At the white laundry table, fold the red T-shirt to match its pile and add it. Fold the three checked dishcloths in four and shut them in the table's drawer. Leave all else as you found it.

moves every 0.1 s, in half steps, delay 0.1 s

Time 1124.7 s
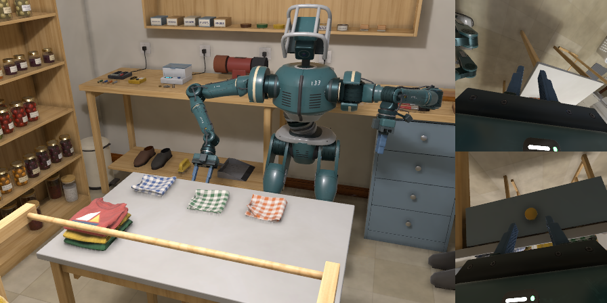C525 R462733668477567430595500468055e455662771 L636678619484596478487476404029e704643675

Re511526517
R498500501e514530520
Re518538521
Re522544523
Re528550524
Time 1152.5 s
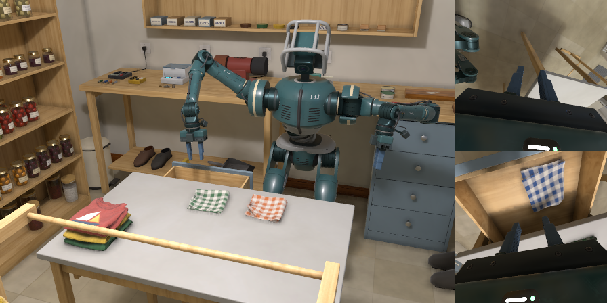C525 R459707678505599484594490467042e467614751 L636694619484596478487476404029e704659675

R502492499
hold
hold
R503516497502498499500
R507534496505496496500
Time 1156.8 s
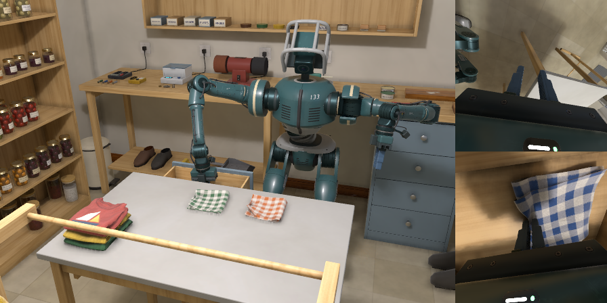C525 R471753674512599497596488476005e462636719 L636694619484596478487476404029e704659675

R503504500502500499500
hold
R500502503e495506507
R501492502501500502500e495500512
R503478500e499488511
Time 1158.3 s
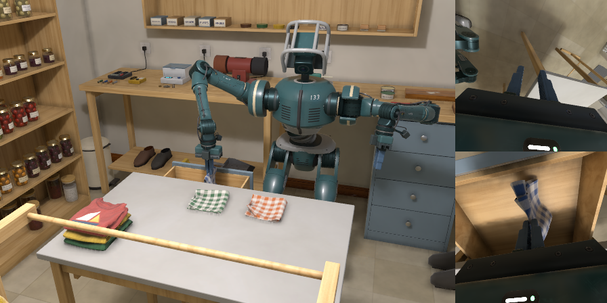C525 R472721673500600500595500469004e464622734 L636694619484596478487476404029e704660675

R472446511
R466462513500502500500
R455476515
R445484518
R434488522e491510529
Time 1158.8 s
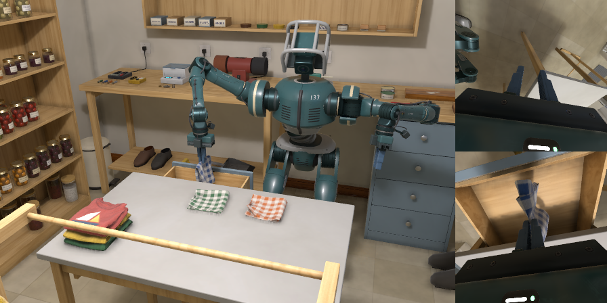C525 R462711677501600500595499468004e462623745 L636694619484596478487476404029e704660675

R431492524
R431494524
R433498523
R434502522
R436504520
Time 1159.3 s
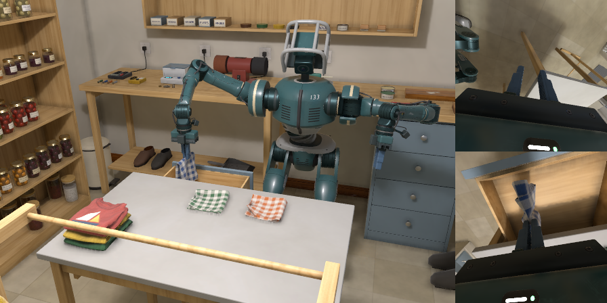C525 R444710683501600500595499468004e459628752 L636694619484596478487476404029e704659675

R443504520
R449504517
R458504515
R468504512
R484504506
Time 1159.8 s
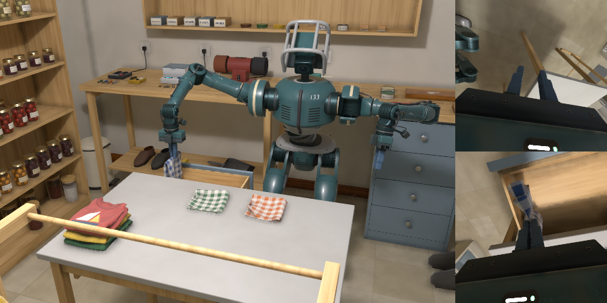C525 R431711687501600500595499468004e457632754 L636694619484596478487476404029e704659675

R496502501501500502500
hold
hold
hold
hold
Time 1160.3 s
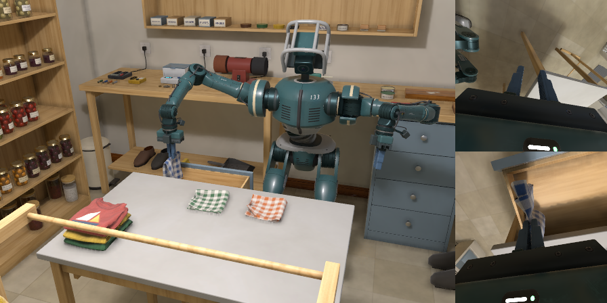C525 R431711687500600500595500468004e457632754 L636694619484596478487476404029e704659675

hold
hold
hold
hold
hold
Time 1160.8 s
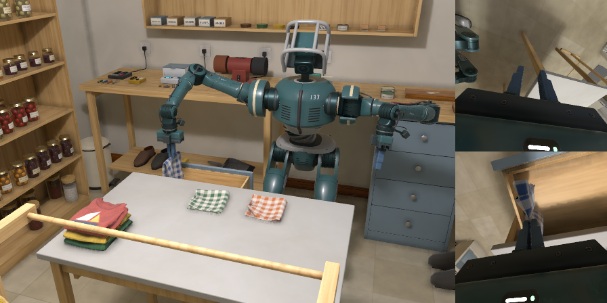C525 R431711687500600500595500468004e457632754 L636694619484596478487476404029e704659675

hold
hold
hold
hold
hold
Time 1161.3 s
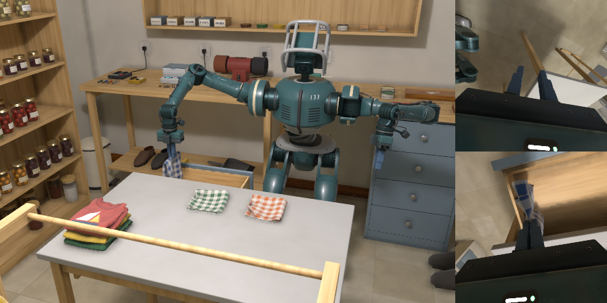C525 R431711687500600500595500468004e457632754 L636694619484596478487476404029e704659675

hold
R500502500501500504500
R500506500502500509500
R499510498504500515500
R499514498507502518500e510476478
R500516500507500520500e512474474
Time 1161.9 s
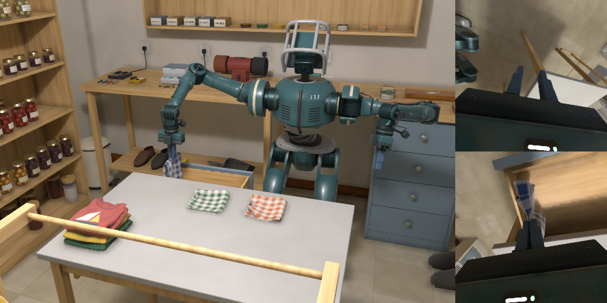C525 R431713687493600503594508468004e458629751 L636694619484596478487476404029e704659675

R500518500507500523500
R500522500507500523500
R502524499509500523500
R506524495509500526500
R513526494509500526500
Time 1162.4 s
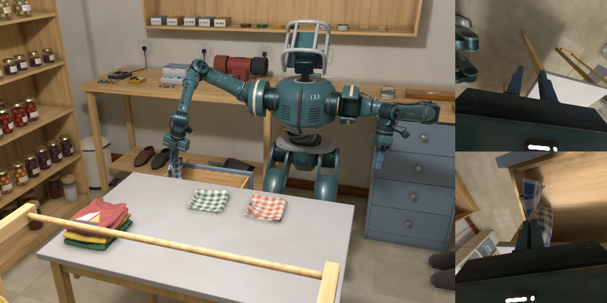C525 R431718687472595510590530470004e462623741 L636694619484596478487476404029e704659675

R520528493507502523500e514494446
R525530489507502520500e505508454
R531526487506500516500e500518463
R536524487505500512500e498520470
R539522488e496524474
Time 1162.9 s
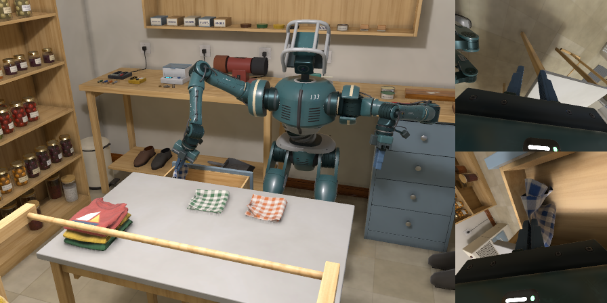C525 R437725685454587516583549472004e464625729 L636695619484596478487476404029e704659675

R540524485501500504500e495524475
R538528486503500503500e500526466
R536530487504502502500e500528466
R535534486503502500500e498532470
R531534487e501530467
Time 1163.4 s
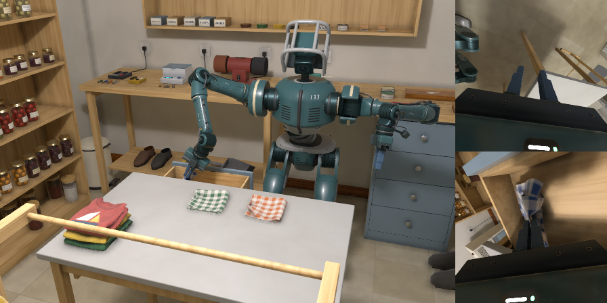C525 R447733681451585519581553473004e463632721 L636694619484596478487476404029e704659675

R531536490502502499500e507522465
R531538490502502499500e512522461
R528536489503502500500e511522464
R523532491
R520526493502500499500
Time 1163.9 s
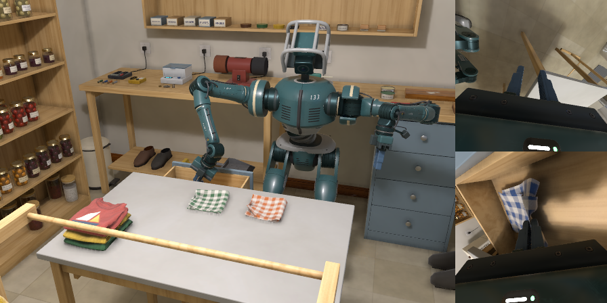C525 R455742678451585521580553473004e466638711 L636694619484596478487476404029e704659675

R515518496502500499500e499520490
R509510498
hold
hold
hold
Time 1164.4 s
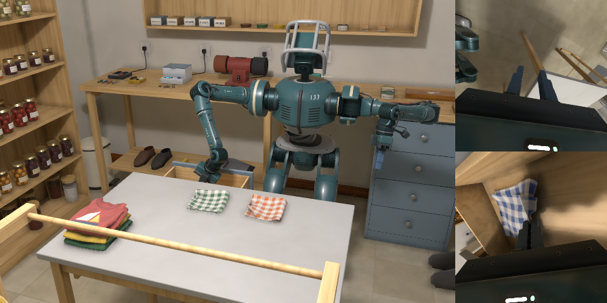C525 R458746677452585522581553473004e466641710 L636694619484596478487476404029e704659675

R504506499497500500500
R510512499493498498500
R510514499492496496500
R507512499495496497512e502498499
hold
R502500499499500498517
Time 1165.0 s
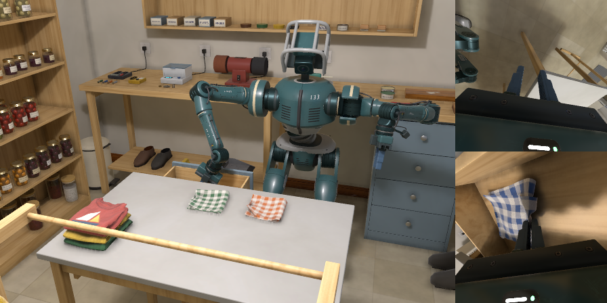C525 R460748677453587517582550472016e466641710 L636694619484596478487476404029e704659675

R502498499499500498500
R504496499497500497506
R510492497496498493500
R517488496492498488500
R520478496490498485500
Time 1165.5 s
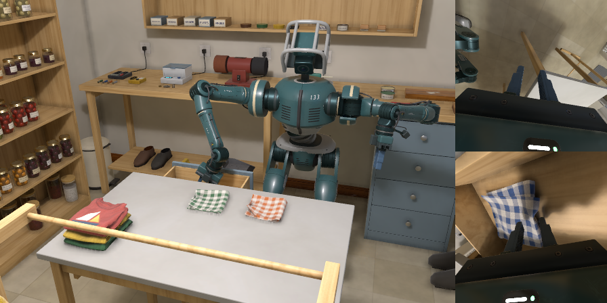C525 R461747676457589514584546472030e464640713 L636694619484596478487476404029e704659675

R520470496490498482503
R513464497490498482500
R504462499493500485503
R500454503494500484500
R500442503492500481500
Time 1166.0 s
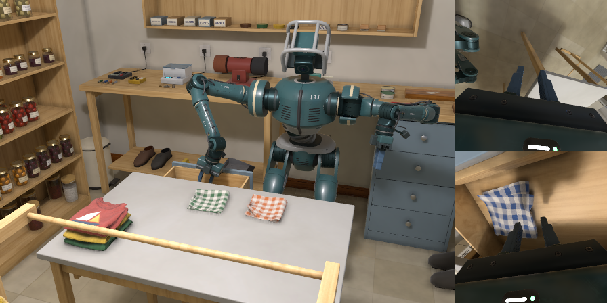C525 R465737676472596506591528469036e459636727 L636694619484596478487476404029e704659675

R500430503490500479500
R497424503490498479504
R494422502492498481500
R490422506493500482500
R487426506494500484500
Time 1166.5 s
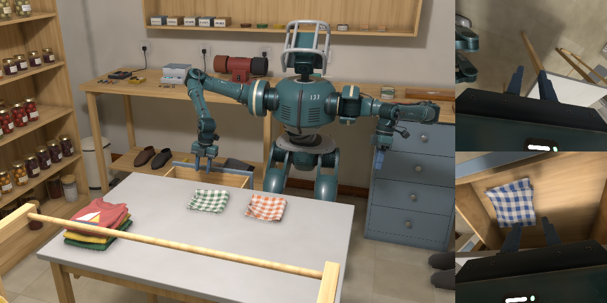C525 R464717677490599497594508468040e456636747 L636694619484596478487476404029e704659675

R484434506494500487500
R484448506495500491500
R488460505498500494500
R494478502
hold
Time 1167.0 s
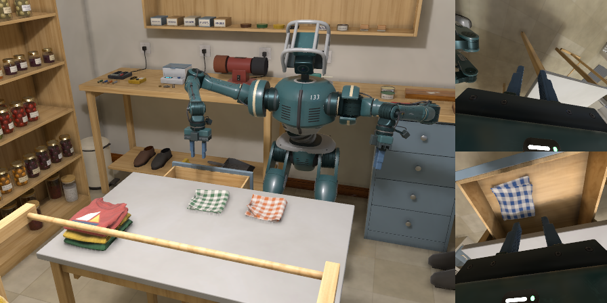C525 R461705678498600493595499468040e455638756 L636694619484596478487476404029e704659675

hold
hold
R497500500500502500500
R494500502
R492498506500504500500
R489498509497506500500
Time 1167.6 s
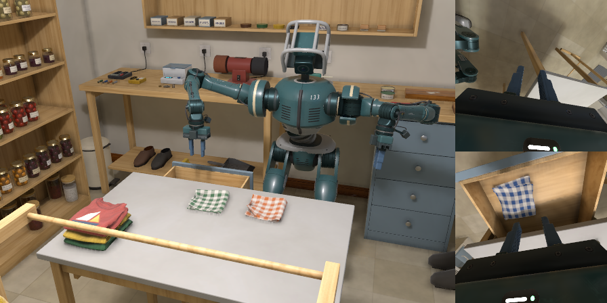C525 R460704678498600494594500467040e455638756 L636694619484596478487476404029e704659675

R483498511497508500500
R482498516497510500500e500508521
R480498517497512500500e501508523
R479500518497512500500e499514527
R479504518496514498500e499520530
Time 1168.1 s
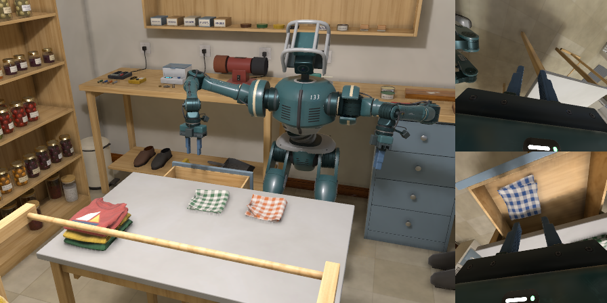C525 R455704682498600491591498458040e454642763 L636694619484596478487476404029e704659675

R480504517495514497500e499526530
R483506517495514497500e499530527
R486510514495514497500e498536525
R493512511495512494500e498538523
R500516506494510492500
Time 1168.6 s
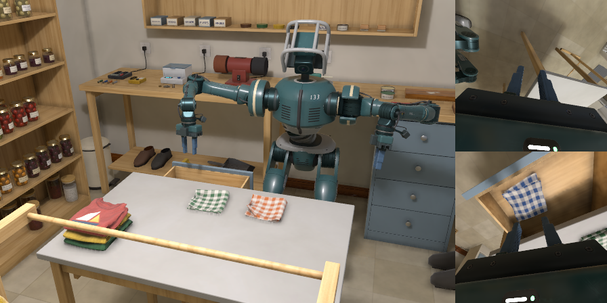C525 R451706687501599485584491446040e454651770 L636694619484596478487476404029e704659675

R504516499494510492500
R511518491494508492500e494546500
R515518484495506491500
R522516476494504492500e496554485
R528514471495500494500e495546475
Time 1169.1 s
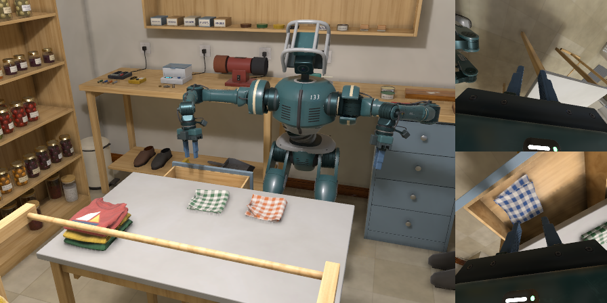C525 R454710683506598480580483442040e453664769 L636694619484596478487476404029e704659675

R536508462493498495500e496544467
R539504454495496497500e495538460
R544500452495494497500e496534456
R545492448494492500500e497526450
R547488447494490502500e497518444
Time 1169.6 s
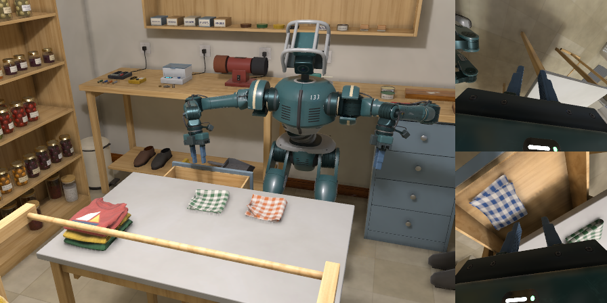C525 R464711672510596475581478446040e452674758 L636694619484596478487476404029e704659675

R547482447494488505500e499512440
R548478449495488507500e499504443
R546476453495488510500e500494442
R543472455495488510500e502490446
R540470458495490512500e503484448
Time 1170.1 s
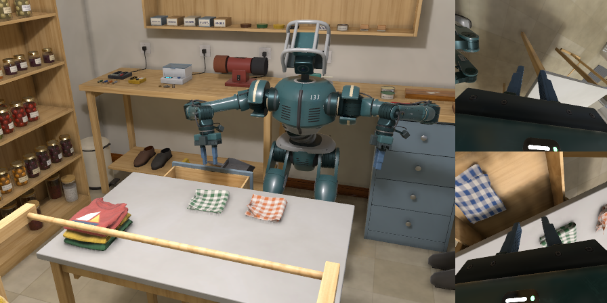C525 R477706658506596471588482457040e452674743 L636694619484596478487476404029e704659675

R539468462495490512500e504478449
R534468466496490514500e505478454
R529470470496492514500e506478458
R526472475496494514500e506474464
R523474478495494512500e507472468
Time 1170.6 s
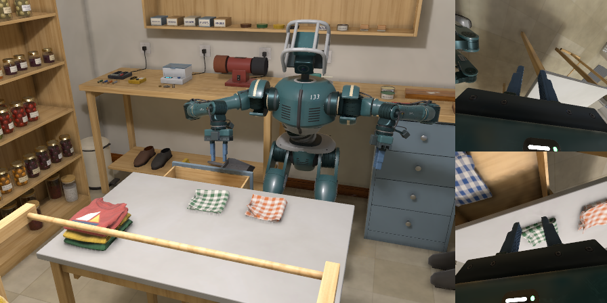C525 R486697649495594467593493465040e454668730 L636695619484596478487476404029e704659675

R519476482496494511500e506478474
R517478486496496511500e504478480
R512484490498498510500e504480483
R509486492498498507500e502488490
R505490493498498504500e501492492
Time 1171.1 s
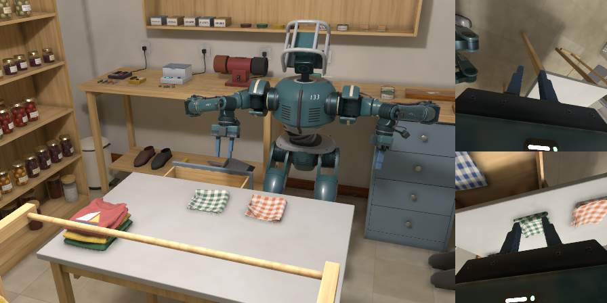C525 R489692646489593465595499468040e455663725 L636694619484596478487476404029e704659675

hold
hold
hold
R514500488
R529500473
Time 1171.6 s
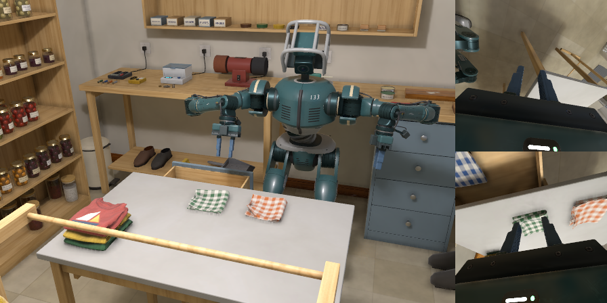C525 R491692644488593464595500468040e456662723 L636694619484596478487476404029e704659675

R545502457501500502500
R554504446
R563504438503502500500
R566506433503502503500
R568508432e559488424
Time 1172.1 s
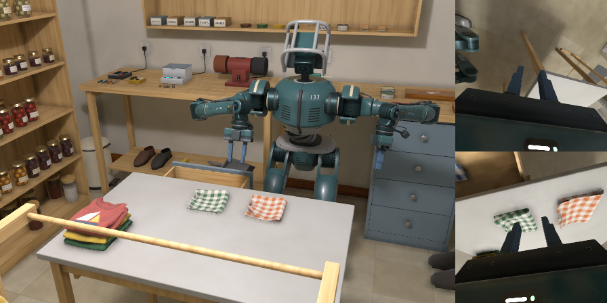C525 R504693630487593467594502467040e466662704 L636694619484596478487476404029e704659675

R568508432501500502500
R566510433501502502500
R566512433501502504500
R564516433
R562520434501502504500
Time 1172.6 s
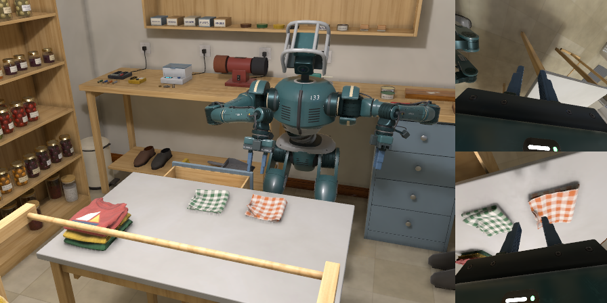C525 R522696612484593468594505466040e485660686 L636694619484596478487476404029e704660674

R559530434501502504500
R558536435500502506500
R552542440500502506500
R547540447501502504500
R536536456501500504500
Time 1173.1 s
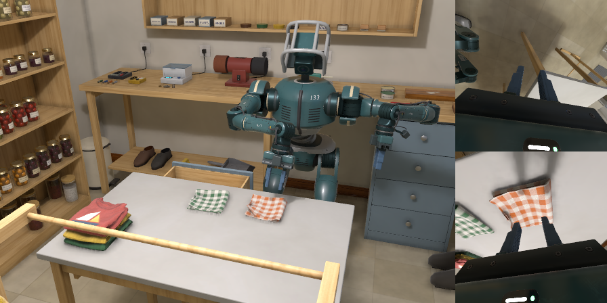C525 R538706594478593471593511464040e509662675 L636694619484596478487476404029e704660674

R525528468
R511516482498500501500
R503504495
hold
hold
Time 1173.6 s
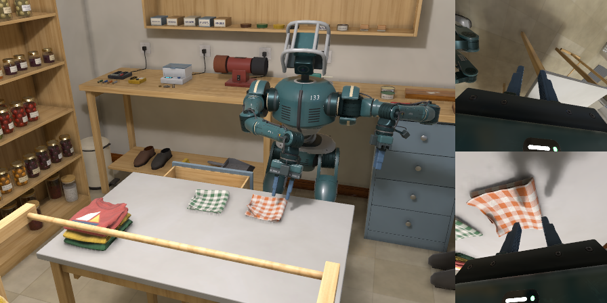C525 R540709591477593470593511464040e518663673 L636694619484596478487476404029e704660675

R500512497504500499500
R500522497509500498500
R500528497510500497500
R497528497510500497500
R499528496510500497500
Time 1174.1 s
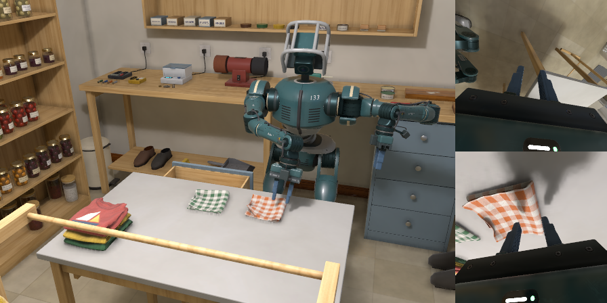C525 R540714590479595477593512465040e524665673 L636694619484596478487476404029e704660675

R500526497510500497500
R500522500
R500520500
R500518500500500500500
R500518500
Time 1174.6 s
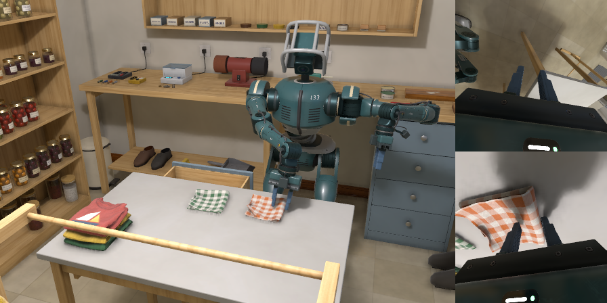C525 R540720590481596481593512465040e531666673 L636694619484596478487476404029e704660675

hold
R500504500500500500495
R497502500
R494502502500500500488
R490502503
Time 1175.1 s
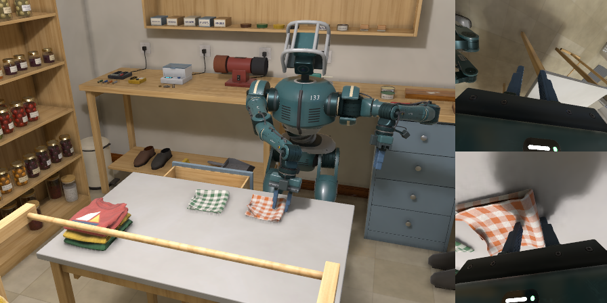C525 R539721590481596481593512466028e530667673 L636694619484596478487476404029e704660675

R490500503500500500490
R490500501500500500490
R493500501500500500493
R491500502
R490500503500500500493
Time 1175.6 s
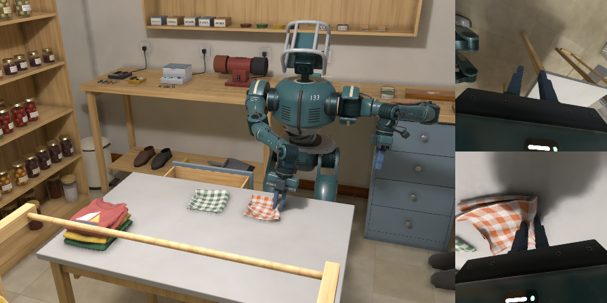C525 R537721591481596481593512466013e526668673 L636694619484596478487476404029e704660675

R490502503500500500494
R490502503500500500495e484496500
R494502502500500500495
hold
hold
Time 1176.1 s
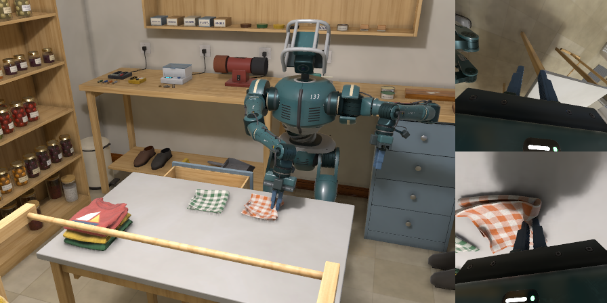C525 R535721592481596481593511466008e522667673 L636694619484596478487476404029e704659675

R500498500
R498488501
R496474501500500497500
R496466501499498496500
R497464500498498494500
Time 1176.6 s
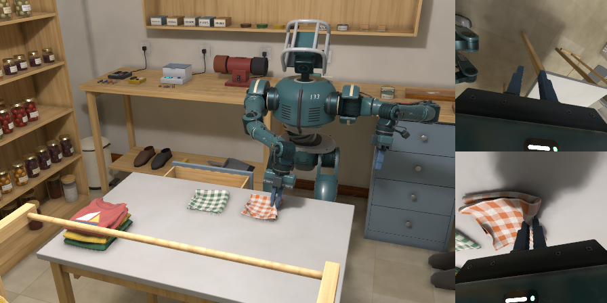C525 R535717592483597481594510466008e520665673 L636694619484596478487476404029e704659675

R497466500
R496468501499500496500
R498480501
hold
hold
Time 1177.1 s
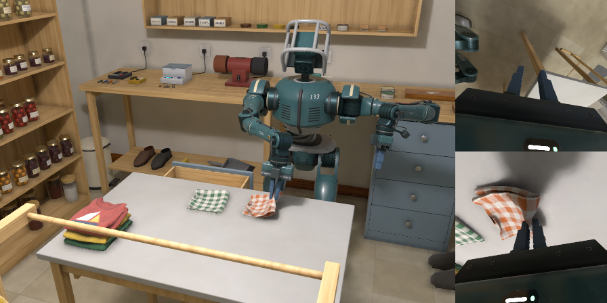C525 R534711592486597479594507466008e517663674 L636694619484596478487476404029e704659675

R497486503
R493470504499498498500
R487454509499498496500
R483446514499500496500
R478440521499500496500e455472512
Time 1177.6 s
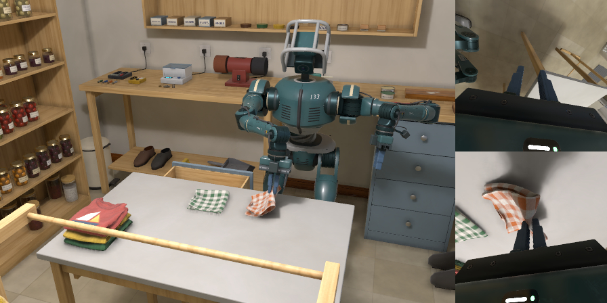C525 R532702594488597479594505467008e512660675 L636694619484596478487476404029e704659675

R476438528499498496500e449470514
R471438537499498496500
R472440547499500496500
R470454554499500496500
R469468556
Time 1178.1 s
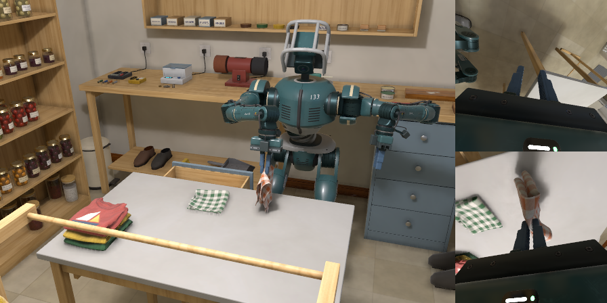C525 R524686606492597476595500468008e495654680 L636694619484596478487476404029e704659675

R464484557
R461492556
R457496558
R454496560e440504546
R452498561
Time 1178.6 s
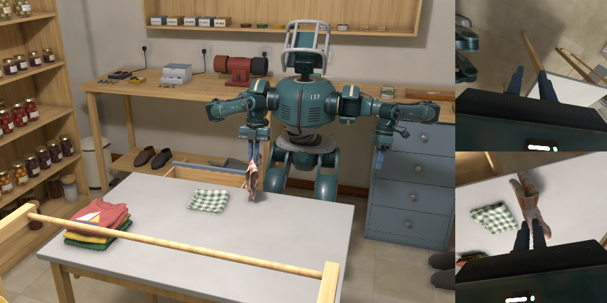C525 R514684620492597477595500468008e479656691 L636694619484596478487476404029e704659675

R451496563
R450498561
R450498561
R448498562
R448500562
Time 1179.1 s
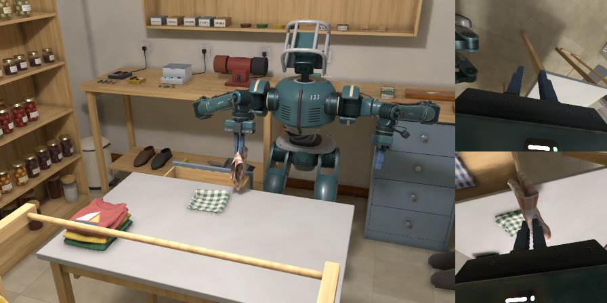C525 R499683639492597477595500468008e465659706 L636694619484596478487476404029e704659675

R450500558
R451500557
R451504557e466504568
R451510557e470502570
R453516556
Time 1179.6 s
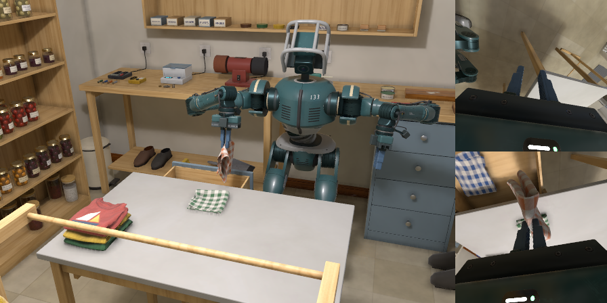C525 R488684653492597477595500468008e456660723 L636694619484596478487476404029e704659675

R453522556
R453528556500500500500
R453532553
R456532548
R463530542
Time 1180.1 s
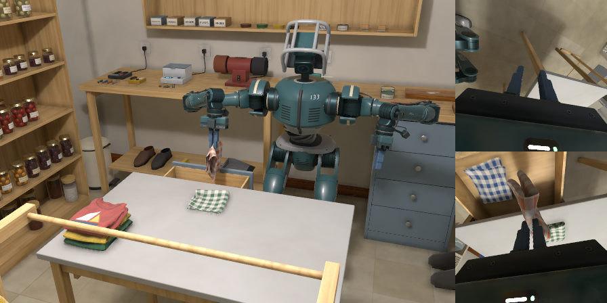C525 R476691667493597477595500468008e451663744 L636694619484596478487476404029e704659675

R469526534
R475520526
R488510513
hold
R500500500
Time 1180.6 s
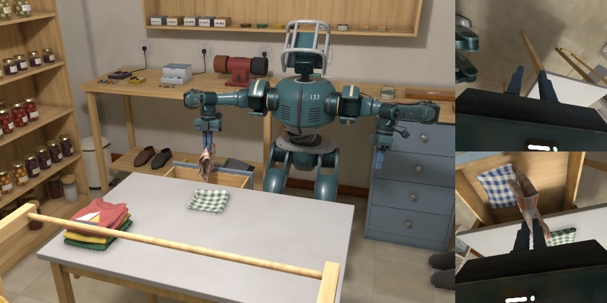C525 R471696673493597477595500468008e451663753 L636694619484596478487476404029e704659675

hold
hold
hold
hold
hold
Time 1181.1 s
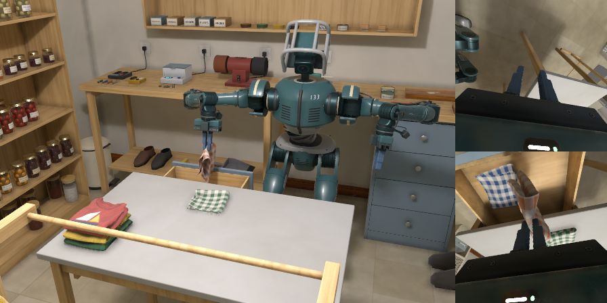C525 R471696673493597477595500468008e451663753 L636694619484596478487476404029e704659675

hold
hold
hold
hold
hold
